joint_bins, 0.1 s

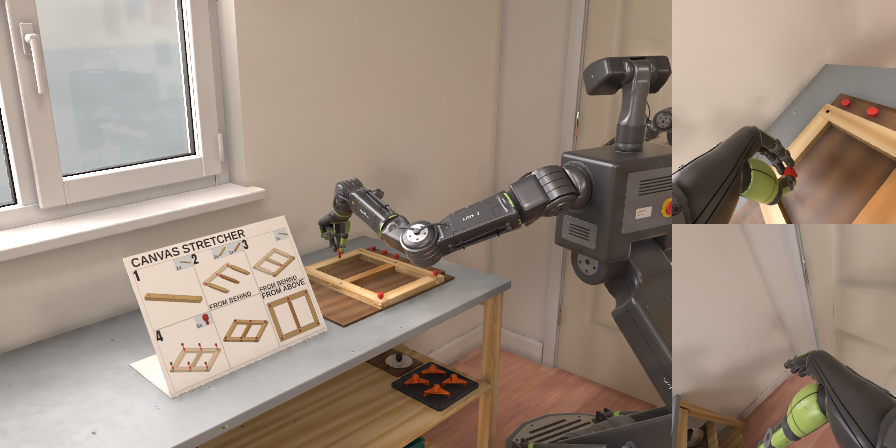R joints 10 61 32 124 78 -89 81, 419 -353 289, 35 71 -61, 80 -57 -21, 96, tips 15 -12 123, 21 106 124, 4 106 125, -13 107 122, -28 104 102. L joints 41 56 -16 71 60 -70 -6, 557 518 85, 0 -1 -100, -100 -2 0, 7, tips 15 -35 124, 24 -58 126, 6 -56 125, -10 -42 56, -22 -42 51. Torso joints 294. Base. Camera -1043 1278 712, 86 -41 -30, -43 -90 -2

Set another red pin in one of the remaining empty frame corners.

128 128 128 128 128 128 128 255 128 128 128 128 128 128 128 128 128 128 128 128 128 128 128 142 123 125 102 121 133 122 0 128 128 128 128 128 128 128 128 128 128 128 128 128 128 128 128 128 128 128
